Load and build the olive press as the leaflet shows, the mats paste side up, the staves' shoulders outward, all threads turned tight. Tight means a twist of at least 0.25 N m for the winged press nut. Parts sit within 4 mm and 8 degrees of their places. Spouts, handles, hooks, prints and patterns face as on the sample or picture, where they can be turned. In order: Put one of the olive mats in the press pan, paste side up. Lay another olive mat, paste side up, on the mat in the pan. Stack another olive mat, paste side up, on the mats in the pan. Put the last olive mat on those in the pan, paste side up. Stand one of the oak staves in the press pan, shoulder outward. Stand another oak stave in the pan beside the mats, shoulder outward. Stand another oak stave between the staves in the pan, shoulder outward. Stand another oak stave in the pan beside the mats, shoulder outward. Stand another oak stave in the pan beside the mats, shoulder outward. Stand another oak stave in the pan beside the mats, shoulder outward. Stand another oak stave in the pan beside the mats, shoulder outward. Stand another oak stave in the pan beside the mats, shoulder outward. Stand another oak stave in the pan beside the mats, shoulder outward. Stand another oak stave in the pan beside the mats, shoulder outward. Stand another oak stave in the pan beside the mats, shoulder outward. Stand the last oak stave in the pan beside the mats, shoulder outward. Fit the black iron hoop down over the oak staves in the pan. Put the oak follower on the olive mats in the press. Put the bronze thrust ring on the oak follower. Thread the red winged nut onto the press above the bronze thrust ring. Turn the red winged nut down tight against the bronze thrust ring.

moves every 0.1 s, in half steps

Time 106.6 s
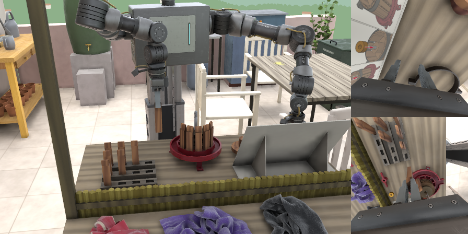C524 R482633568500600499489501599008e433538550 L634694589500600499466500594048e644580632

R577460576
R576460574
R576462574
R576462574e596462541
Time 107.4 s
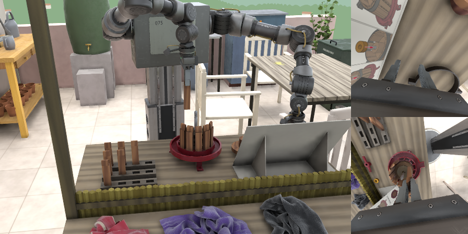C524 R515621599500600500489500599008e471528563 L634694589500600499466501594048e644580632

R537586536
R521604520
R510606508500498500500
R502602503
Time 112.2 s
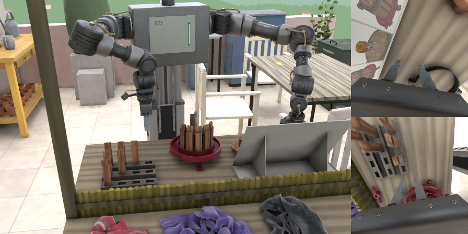C524 R467660569500600501488499599024e423558547 L634694589500600499466500594048e644580632

R414538444e395520515
R440546461
R466550478
R488548491
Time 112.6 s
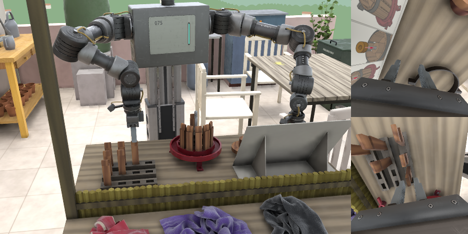C524 R457668563500600501488499599024e408564549 L633694589500600499466501594048e644580632

R496540498
R502524499
hold
R500500500
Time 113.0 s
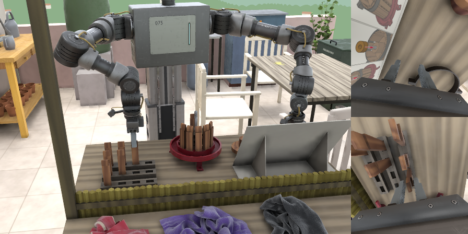C524 R456674562500600501488499599024e408569549 L634694589500600499466501594048e644580632

hold
hold
R500500500500500500476
hold
hold
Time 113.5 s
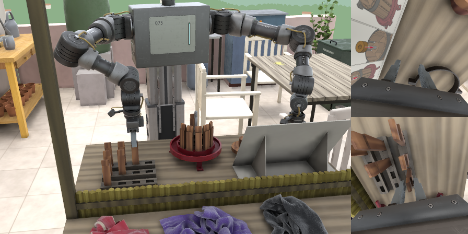C524 R456673562500600501488499599022e408569549 L634694589500600499466500594048e644580632

hold
hold
hold
R500490500
R500474500498502501500
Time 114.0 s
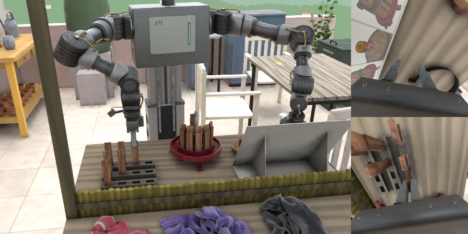C524 R456673562500600501488499599008e408568549 L634694589500600499466500594048e644580632

R505450504497498499500
R516426511499494498500
R536418525500488500500e541432495
R562428542501484502500e579438488
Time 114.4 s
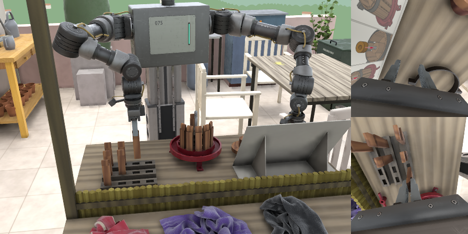C524 R459660564501600499485501599008e410558549 L634694589500600499466501594048e644580632

R579442556501482502500e605452489
R587448561500482500500e610458494
R587450561500482500500e615456502
R586450563502484499500e615454511
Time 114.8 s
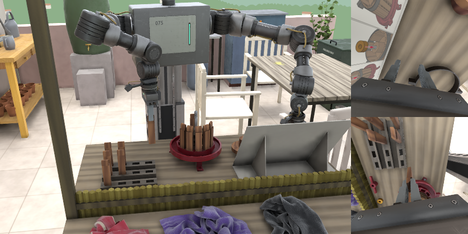C524 R476649576500600499472501596008e432549548 L634694589500600499466500594048e644580632

R586452563502484499500
R587450561500482500500
R587452561500482500500
R587450561500484500500
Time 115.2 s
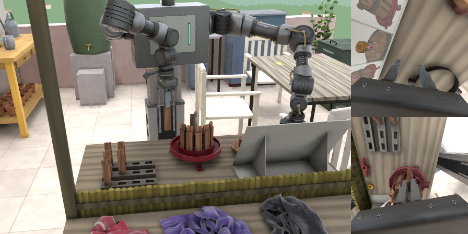C524 R494639588500600499461501592008e455540553 L634694589500600499466501594048e644580632

R584456560502484499500
R576464555502484499500
R560494543500482500500e569492534
R542538531500482500500e561526520
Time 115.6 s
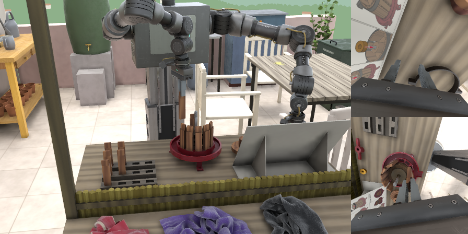C524 R509633599499600499451500587008e472534561 L634694589500600499466501594048e644580632

R526576517502482499500
R511596507502484499500
R502588499499488498500
R497566499
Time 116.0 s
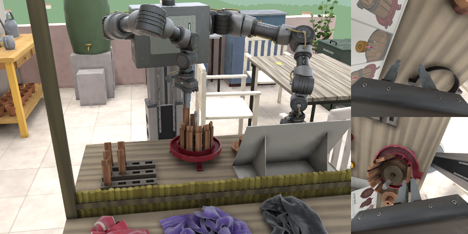C524 R513649601500600500441500581008e480549561 L634694589500600499466500594048e644580632

R498538501
R498516501500498500500
hold
R498498501500500500500
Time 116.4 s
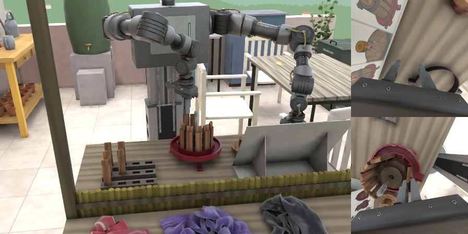C524 R513654601500600500440500580008e480553560 L634694589500600499466501594048e644580632

hold
hold
R500500500
hold
R499504498
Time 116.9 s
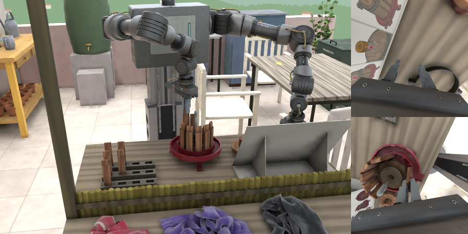C524 R513654601500600500440500580008e481553561 L634694589500600499466501594048e644580632

R498510497501500502500
R495518496
R496524498
R499528498502500499500
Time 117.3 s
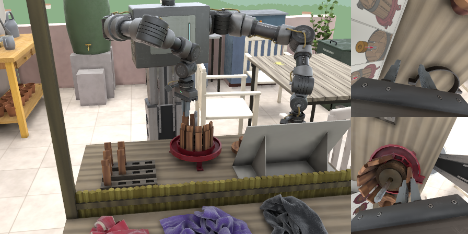C524 R512658601499600500440499580008e480556560 L634694589500600499466501594048e644580632

R500532500
R500528500500500500516
hold
hold
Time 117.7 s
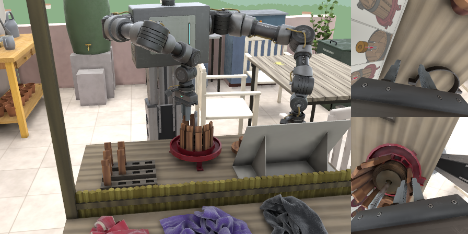C524 R512663601499600500440499580023e481561560 L634694589500600499466501594048e644580632

hold
hold
hold
hold
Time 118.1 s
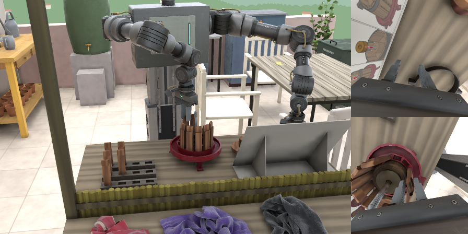C524 R512663601499600501440499580024e481561560 L634694589500600499466500594048e644580632

hold
hold
R500486500e501482502
R497468499e499466503
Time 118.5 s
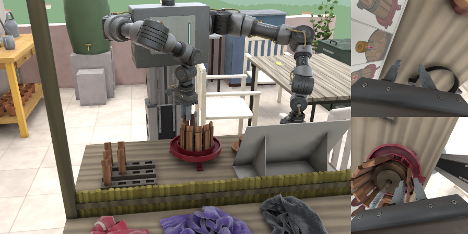C524 R512661601499600500440499580024e481560560 L634694589500600499466500594048e644580632

R488448495500504500500
R473440486500510500500
R447450469500516500500
R422468453500520500500
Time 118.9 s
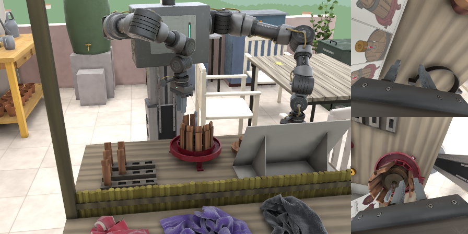C524 R505650597500600500447500585024e474550557 L634694589500600499466501594048e644580632

R405488444500520500500
R402502444500518500500e390494463
R403508445500516500500e384500468
R406510446500516500500e378504474
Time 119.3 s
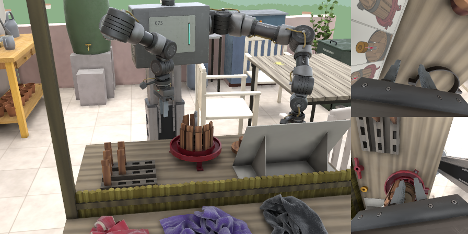C524 R485651585500600500458500591024e452549550 L634694589500600500466500594048e644580632

R405512444500518500500e371508481
R405514444500518500500
R403518445500518500500
R403520445498518501500
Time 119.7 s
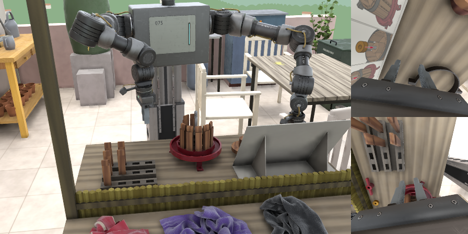C524 R466654574501600500470500595024e425551548 L634694589500600499466500594048e644580632

R405524444498518501500
R410528446500518500500
R414540448500518500500e381544530
R422550453498518501500e406552530
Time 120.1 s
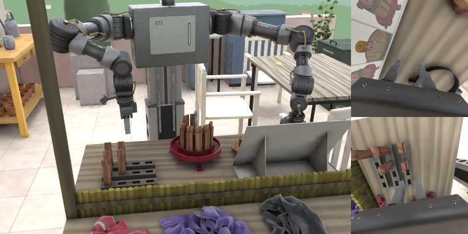C524 R448661564501600500482500598024e400557552 L634694589500600499466501594048e644580632

R445558470498516501500
R472558484500510500500
R493550495500504500500
R500538500
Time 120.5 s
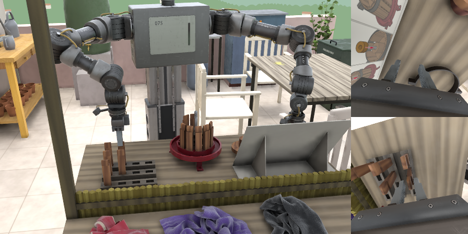C524 R442672560500600500488500599024e392567555 L634694589500600499466501594048e644580632

R503522501
hold
hold
hold
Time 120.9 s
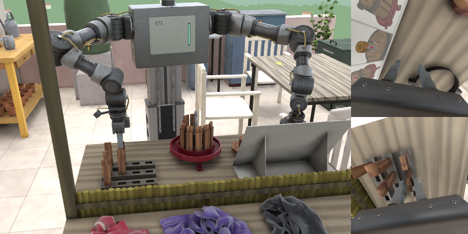C524 R442674560500600500488500599024e392569555 L634694589500600499466501594048e644580632

hold
R500500500500500500476
R500500500
hold
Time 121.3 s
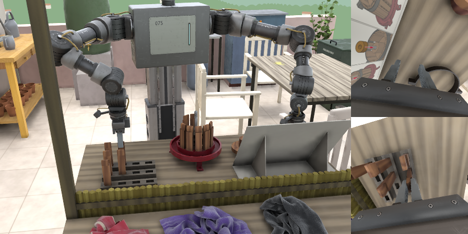C524 R443674560500600500488500599010e392569555 L634694589500600499466500594048e644580632

hold
hold
hold
R500490500
R500474500498502501500
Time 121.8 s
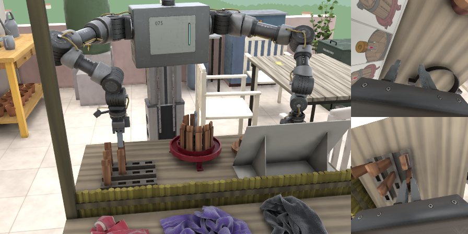C524 R442672560500600500488500599008e392569555 L634694589500600499466500594048e644580632

R506450503499496503500
R520424511501486502500e521442492
R544418523500474500500e540434486
R569428538500468500500
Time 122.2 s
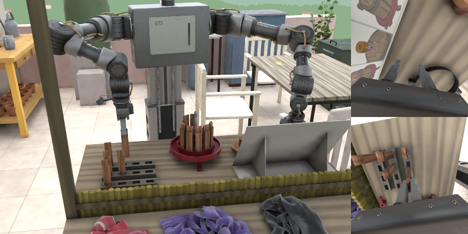C524 R448658563500600499477501597008e396559554 L634694589500600499466501594048e644580632

R588444548501466502500
R597450550501466502500
R599452551500466500500
R598452552502466499500e623454493
